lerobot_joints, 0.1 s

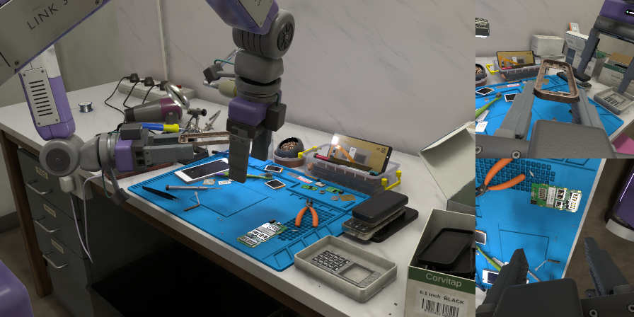R joints -7 55 0 75 -11 51 84, 562 -59 135, 1 21 -98, -94 -34 -8, 71. L joints 9 62 -10 115 -54 -82 -7, 539 79 136, 77 -64 0, -64 -77 0, 47. Torso joints 206. Camera 28 -642 463, 61 70 -37, 74 -67 -5
{"right_j1.pos": -7.4, "right_j2.pos": 54.7, "right_j3.pos": 0.3, "right_j4.pos": 75.1, "right_j5.pos": -10.7, "right_j6.pos": 51.4, "right_j7.pos": 84.0, "right_grip.pos": 76, "left_j1.pos": 9.2, "left_j2.pos": 61.9, "left_j3.pos": -10.5, "left_j4.pos": 114.7, "left_j5.pos": -53.6, "left_j6.pos": -82.4, "left_j7.pos": -7.0, "left_grip.pos": 50, "t1.pos": 206.2}

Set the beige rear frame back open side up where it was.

{"right_j1.pos": -13.1, "right_j2.pos": 52.1, "right_j3.pos": -1.8, "right_j4.pos": 75.4, "right_j5.pos": -15.3, "right_j6.pos": 54.0, "right_j7.pos": 83.7, "right_grip.pos": 73, "left_j1.pos": 9.2, "left_j2.pos": 61.8, "left_j3.pos": -10.5, "left_j4.pos": 114.7, "left_j5.pos": -53.6, "left_j6.pos": -82.4, "left_j7.pos": -7.0, "left_grip.pos": 39, "t1.pos": 206.2}
